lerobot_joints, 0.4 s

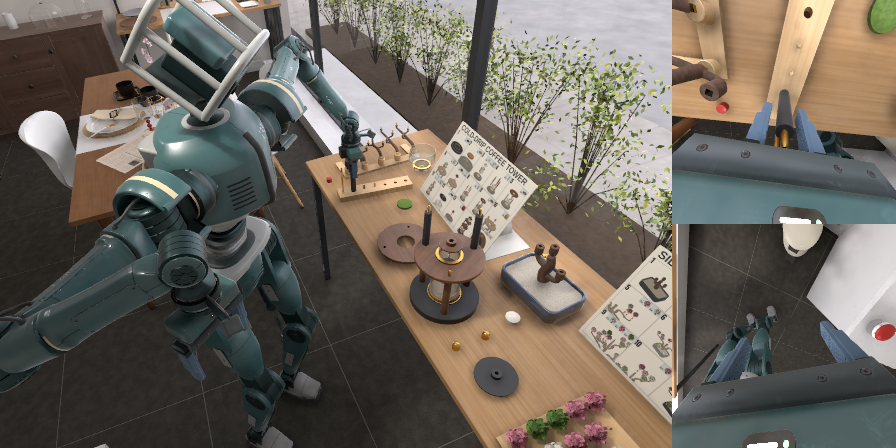R joints 99 95 -73 133 -72 109 48, 268 -369 431, 0 0 -100, -12 -99 0, 97. L joints 65 114 -122 99 -86 34 19, 101 598 109, 0 1 -100, 63 -78 0, 34. Torso joints 493. Base. Camera 651 -659 1053, -34 67 -66, 91 40 -7
{"right_j1.pos": 99.3, "right_j2.pos": 94.6, "right_j3.pos": -73.0, "right_j4.pos": 132.7, "right_j5.pos": -72.3, "right_j6.pos": 109.4, "right_j7.pos": 48.2, "right_grip.pos": 88, "left_j1.pos": 65.0, "left_j2.pos": 113.5, "left_j3.pos": -122.1, "left_j4.pos": 98.9, "left_j5.pos": -86.1, "left_j6.pos": 34.0, "left_j7.pos": 19.2, "left_grip.pos": 31, "t1.pos": 493.1, "forward.pos": 0.0, "left.pos": 0.0, "turn_left.pos": 0.0}

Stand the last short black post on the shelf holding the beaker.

{"right_j1.pos": 99.3, "right_j2.pos": 94.6, "right_j3.pos": -73.0, "right_j4.pos": 132.7, "right_j5.pos": -72.3, "right_j6.pos": 109.4, "right_j7.pos": 48.2, "right_grip.pos": 88, "left_j1.pos": 64.8, "left_j2.pos": 113.6, "left_j3.pos": -122.0, "left_j4.pos": 99.1, "left_j5.pos": -86.3, "left_j6.pos": 33.9, "left_j7.pos": 20.0, "left_grip.pos": 11, "t1.pos": 493.1, "forward.pos": 0.0, "left.pos": 0.1, "turn_left.pos": 0.0}
